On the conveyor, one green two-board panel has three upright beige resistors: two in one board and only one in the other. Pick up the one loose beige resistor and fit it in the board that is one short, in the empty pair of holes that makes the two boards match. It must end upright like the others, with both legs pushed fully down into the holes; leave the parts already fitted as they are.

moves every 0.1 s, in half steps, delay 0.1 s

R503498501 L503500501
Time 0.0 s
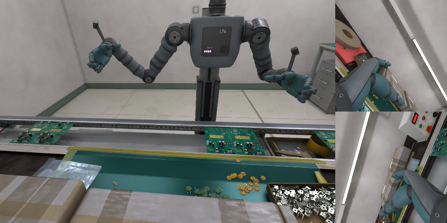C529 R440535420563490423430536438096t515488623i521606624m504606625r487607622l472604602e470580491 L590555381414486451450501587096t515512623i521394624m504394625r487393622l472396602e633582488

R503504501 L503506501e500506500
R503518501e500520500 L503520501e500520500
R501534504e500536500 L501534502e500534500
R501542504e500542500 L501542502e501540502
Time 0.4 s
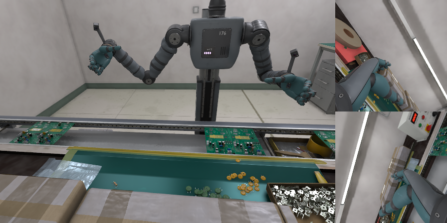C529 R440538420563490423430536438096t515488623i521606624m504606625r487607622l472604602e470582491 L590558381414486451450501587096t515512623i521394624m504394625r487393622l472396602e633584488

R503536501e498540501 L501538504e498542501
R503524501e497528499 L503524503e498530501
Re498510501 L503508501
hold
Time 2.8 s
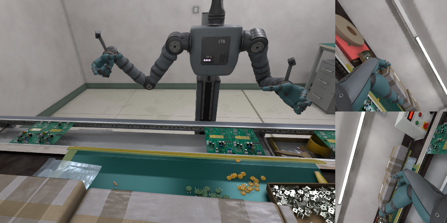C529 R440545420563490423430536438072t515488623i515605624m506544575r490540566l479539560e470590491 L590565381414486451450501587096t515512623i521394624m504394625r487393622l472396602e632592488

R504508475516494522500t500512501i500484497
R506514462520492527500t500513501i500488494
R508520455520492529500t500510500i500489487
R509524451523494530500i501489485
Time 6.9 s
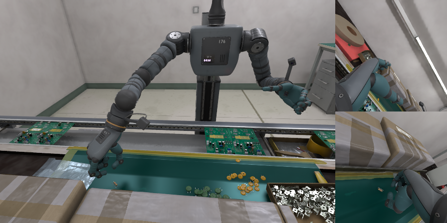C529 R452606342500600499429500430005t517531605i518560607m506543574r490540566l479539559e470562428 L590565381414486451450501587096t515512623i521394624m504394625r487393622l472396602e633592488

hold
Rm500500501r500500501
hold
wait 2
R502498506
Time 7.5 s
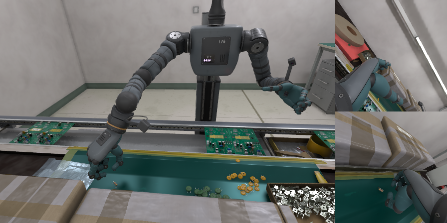C529 R452607342499600499428499430008t517530606i518564607m506543574r490540566l478539560e471562428 L590565381414486451450501587096t515512623i521394624m504394625r487393622l472396602e633592488

hold
hold
hold
R504506499
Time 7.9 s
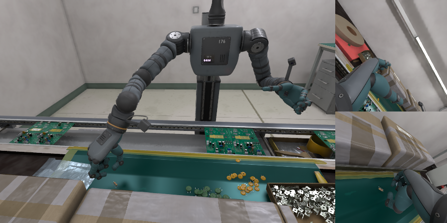C529 R452607342499600499428499430008t517530606i518564607m506543574r490540566l478539560e470562428 L590565381414486451450501587096t515512623i521394624m504394625r487393622l472396602e633592488

R506516498
R509528495501500502500
R509534495503502501500
R507528496
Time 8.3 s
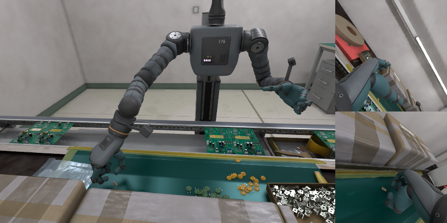C529 R454612341499600500428499431008t517530606i518564607m506543574r490540566l478539560e474563426 L590565381414486451450501587096t515512623i521394624m504394625r487393622l472396602e633592488

R504518499
R501512502
R499508504
hold
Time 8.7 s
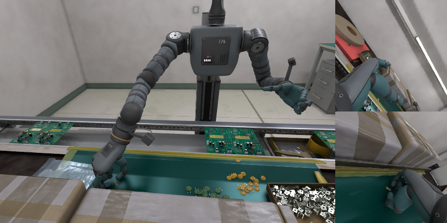C529 R454616341499600500428500431008t517530606i518564607m506543574r490540566l478539560e475564426 L590565381414486451450501587096t515512623i521394624m504394625r487393622l472396602e633592488

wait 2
R501500502
R500504500
R500506500
R501508502
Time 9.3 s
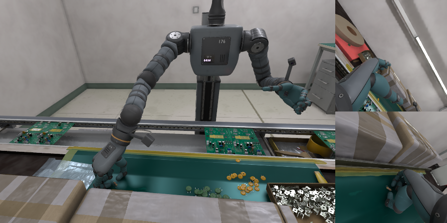C529 R454616340499600500428499431008t517530606i518563607m506543574r490540566l478539560e476564425 L590565381414486451450501587096t515512623i521394624m504394625r487393622l472396602e633592488

R501510504
hold
Ri500500501
Rt501500501
hold
Ri499501502
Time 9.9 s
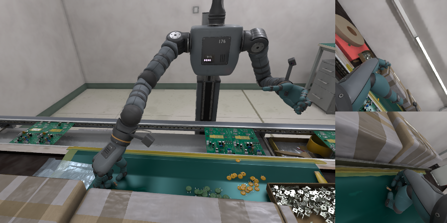C529 R454616340499600500428499431008t517530606i518563607m506543574r490540566l478539560e476564425 L590565381414486451450501587096t515512623i521394624m504394625r487393622l472396602e633592488

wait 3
R503510503
Rt501505500i501496501
R503508503
Ri501495500
R506508504i500495500
Ri500495500
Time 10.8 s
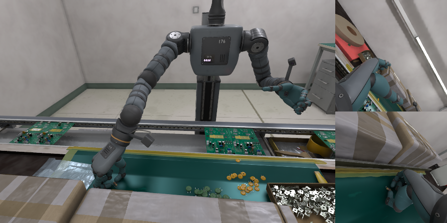C529 R453616340498600500428499431003t518534606i519560608m506543574r490540566l478539560e476564425 L590565381414486451450501587096t515512623i521394624m504394625r487393622l472396602e632592488

Rt500501500
Rt500502500i501495500
Rt500503500
R504510507i501495500
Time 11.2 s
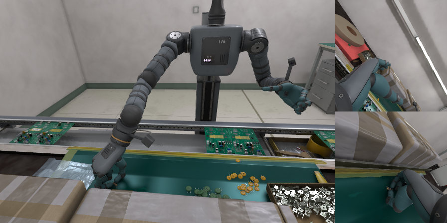C529 R454616340498600499428499431000t518536606i519557608m506543574r490540566l478539560e476564425 L590565381414486451450501587096t515512623i521394624m504394625r487393622l472396602e633592488

Rt500498500
Ri500495500
Rt500500499i500499499l500500499
Rt500504498i500497498m500500498r500500498l500500498
Rm500500497r500500497l501500497
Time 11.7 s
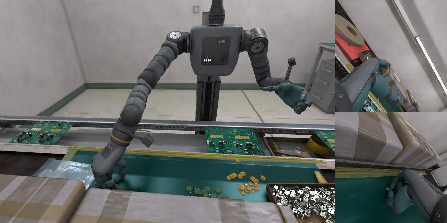C529 R454616340498600499428498431000t518535606i519554607m506543574r490540566l478539560e476564425 L590565381414486451450501587096t515512623i521394624m504394625r487393622l472396602e633592488

Rm500500497
Rt500503499i500497500m500500497r500500497l501500497
Rt501504499m500500497r500500497
Ri501496499m500500497l500500498
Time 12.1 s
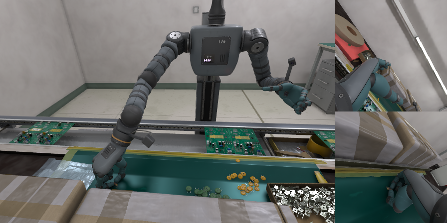C529 R454616340499600500428499431000t518537605i519554606m507543571r491540563l479540557e476564425 L590565381414486451450501587096t515512623i521394624m504394625r487393622l472396602e633592488

Rm500500497r500500497l500500498
Rm500500497l500500498
Rt500504498m500500497r499500497l500501498
R501498504500500500500m500500497l500501498
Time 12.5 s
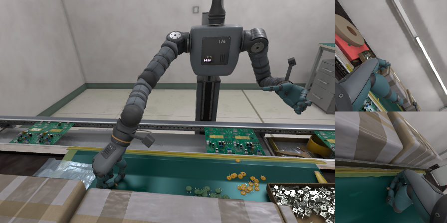C529 R454616340499600500428499431000t518537606i520554606m507544567r491540560l479540554e476564425 L590565381414486451450501587096t515512623i521394624m504394625r487393622l472396602e633592488

R501496504
R502494506m500501498r500501498l500501498
R502488506
R501482504
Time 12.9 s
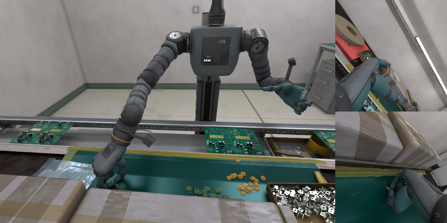C529 R454616340499600500428499431000t518538605i520554607m507544564r490540557l478541552e475564426 L590565381414486451450501587096t515512623i521394624m504394625r487393622l472396602e633592488

R501482502t501503499m500501499r500502499
R501486502
hold
hold
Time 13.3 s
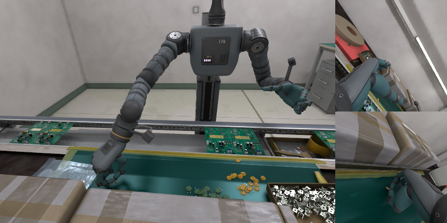C529 R454613340499600500428499431000t518537606i520553607m507545563r490542556l478541551e475563426 L590565381414486451450501587096t515512623i521394624m504394625r487393622l472396602e633592488

hold
Lm500501500
Li498500500m500515500r500508501l500501501
Li496500500m500547485r500538496l502520507
Li495500500m501556465r502563471l505552499
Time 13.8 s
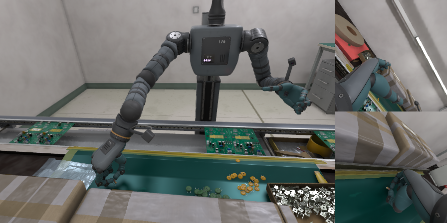C529 R454613340499600500428499431000t518537606i520553607m507545563r490542556l478541551e475563426 L590565381414486451450501587096t515512623i520394624m504402625r487398622l472397603e633592488

Lm502544453r502555450l507563472
Li498500500m502519463r502529450l505543453
Lr501506471l502516460
Ll500500483
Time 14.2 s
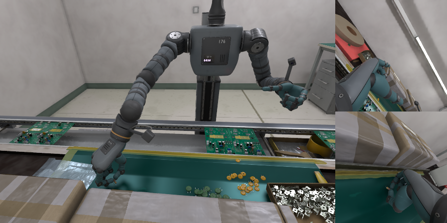C529 R454613340499600500428499431000t518537606i520553607m507545563r490542556l478541551e475563426 L590565381414486451450501587072t515512623i516396624m506456578r489460572l479462571e633592488

Lm500500498l501500497
R501494504 L501500502499502498500t500495501i499505501m500500499r500500499l501499497
R504486505502500499500 L498500501496504495500t500489501i499511501
R509476508501498496500 L491500497495506491500t500488501i500511501
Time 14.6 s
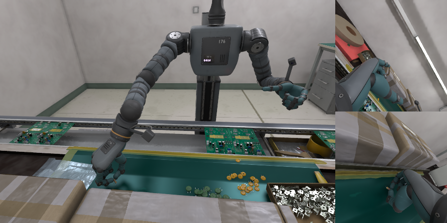C529 R454611340499600500428499431000t518537606i520553607m507545563r490542556l478541551e474563426 L590565381413487452452502587064t515507624i515400625m506456574r490460567l479461561e635591487

R515468508501494491500 L478498492494510487500t500487500i500512500l500500499
R523466513504490486500 L463498485492516482500t500488500i500513500
R532462514502488482500 L449498479488518477500t500487500i500513500
R538464519502488480500 L437498475487520475500t500486500i500513500
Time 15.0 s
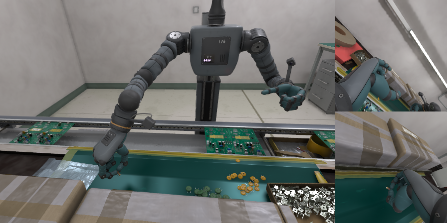C529 R459605342507600502432506427000t518537606i520553607m507545563r490542556l478541551e472562427 L583565378408495461460512591044t515494624i515414625m506456574r490460567l479461560e640589481

R541468520504488480500 L430500473487520475500t500488500i500512500
R542470519504486480500 L425500471487520475500t500490500i500507500
R542472519504486480500 L422500469487520475500t500493500i500505500
R542476519503488478500 L420500470487520475500t500499500i500503500
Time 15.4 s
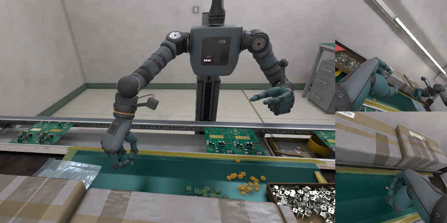C529 R468598346521598505441517421000t518537606i520553607m507545563r490542556l478541551e469562429 L567566372404509475478527594023t515480624i515427625m506456574r490460567l479461560e641590464

R544476519503488478500 L418500471487518475500t500498500i500503500
R544478519504488480500 L414500470487518475500t500495499i500507499m500500499r500499499l500500499
R544480519504486480500 L412500471487520475500t500499500i500501500m500500501
R544480519504486480500 L412502471487520475500t500495499i500505499m500500499
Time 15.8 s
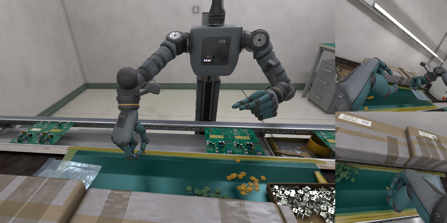C529 R478593350535593510452527417000t518537606i520553607m507545563r490542556l478541551e469563430 L549567365404526488498538592017t515476624i515431625m506457574r490460566l478461560e636589444

R544480519504488480500 L412504471487520475500t500501500i500498500m500500501
R542482518504488480500 L413504473487520475500l501500500
R542484518503486478500 L413504474487520475500i500497501
R539484516501486478500 L413506474487520475500
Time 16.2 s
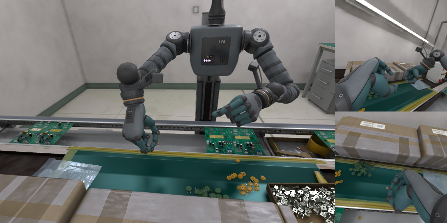C529 R488589353548586516465536413000t518537606i520553607m507545563r490542556l478541551e469563430 L530569359410544499521545587017t515476624i515431625m506457574r490459566l479461559e626583425

R535486516502488480500 L414508476487520475500
R530490513502488482500 L423510484488518477500
R523492511503490484500 L438512491490514482500
R515494508502492489500 L457510498493510485500
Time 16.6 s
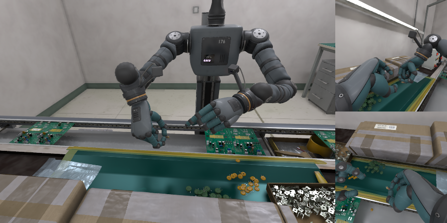C529 R495586356558578523479541411000t518537606i520553607m507545563r490542556l478541551e470565430 L513572354420560506541547578018t515476624i515429626m506457575r490459566l479461559e612574412

R509498503501496491500 L473510501494508489500
R505498503501498496500 L485506501496504495500
L495502504499502498500
Ri500496498r499501500
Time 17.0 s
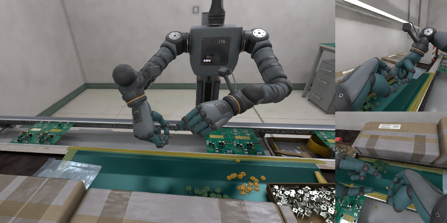C529 R497586357562575525484543411000t518537606i520553607m507545563r490542556l478541551e471565429 L507574353424565508548547574018t515476624i515429626m506457575r490459566l479461559e605571409

hold
hold
hold
hold
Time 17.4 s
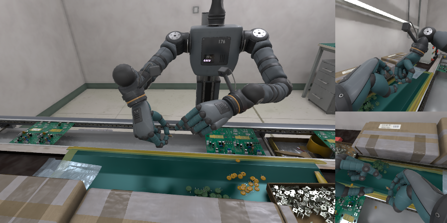C529 R497586357561575525484543411000t518537606i519553607m507545563r489543556l478541551e471564429 L507574353425565508548547574018t515476624i515429626m506457575r490459566l479461559e605571409

L504498505
hold
hold
hold
L501500502499500504500t500495501i500506500
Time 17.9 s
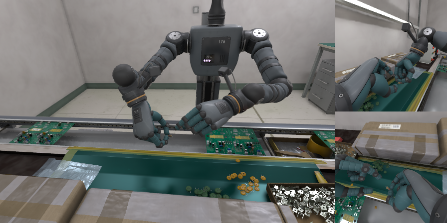C529 R497586357561575525484543411000t518537606i519553607m507545563r489543556l478541551e471564429 L508574354424565508548546574018t515476624i515429626m506457575r490459566l479461559e605571409

L501504502501502510500t500491501
L497510503503504514500t500496500
L493514504503504516500t500495500i500506500
L489518506503504516500t500496499i500506499m500500499
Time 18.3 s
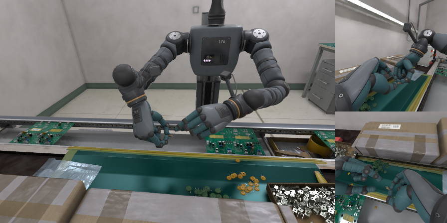C529 R497586357561575525484543411000t518537606i519553607m507545563r489543556l478541551e471564429 L507576354420559511546549574009t515470625i516435626m506457575r490459566l479461559e604574411

L487520504503504514500t501487496i502514496m500500497r500500498l500500498
L485520505t500498499i500503499m500500499r500500501l500500501
L485518507t500492498i501508498m500500499r500500499l500500499
L487512506501500502500t499505502i499494502m500500502r500500501l500500501
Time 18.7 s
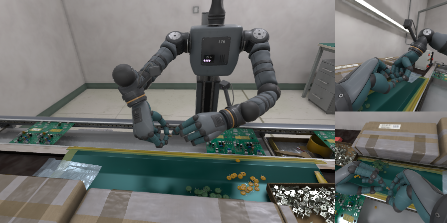C529 R497586357561575525484543411000t518537606i519553607m507545563r489543556l478541551e471564429 L503580354416552514544551574000t516463623i517444624m506457573r490460565l479461559e598578414

L491508505t500499500i500501500m500500501
L495504504t500506502i499494502
L499502503
hold
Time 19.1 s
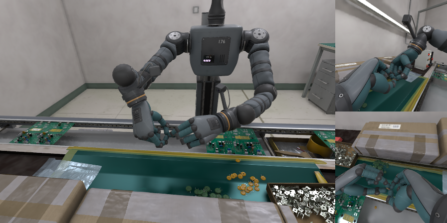C529 R497586357561575525484543411000t518537606i519553607m507545563r489543556l478541551e471564429 L501582355416552514543551574000t515465624i516442625m506457574r490460566l478461559e596579415

L501498504t500501500
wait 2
L501496502509498497500
Rt499503499i501495497 L500496500517498494500
L502496499513498496500
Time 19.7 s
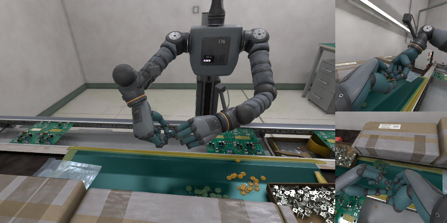C529 R497586357561575525484543411000t518537606i519553607m507545563r489543556l478541551e471564429 L500582355416552515544549576003t515467624i516440626m506457574r490460566l478461559e596578414

hold
L503498503
hold
Lt500495500i501505500
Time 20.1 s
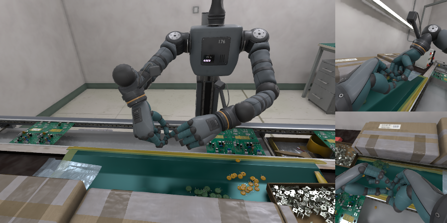C529 R497586357561575525484543411000t518537606i519553607m507545563r489543556l478541551e471564429 L500582354417553517544543579003t515467624i516440626m506457574r490460566l478461559e596576413

hold
Li501506500
Rt500505498 Lt500496500i501506500
Lt500499500i500503499
